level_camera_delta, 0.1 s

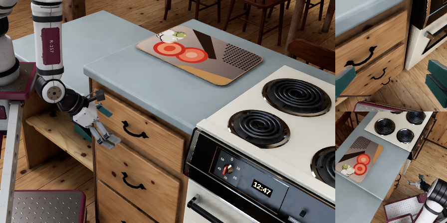R -115 832 1063, 67 71 23, 22 10 -97, 120. Camera 977, 4 58 82, 100 -6 0

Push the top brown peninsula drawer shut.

done
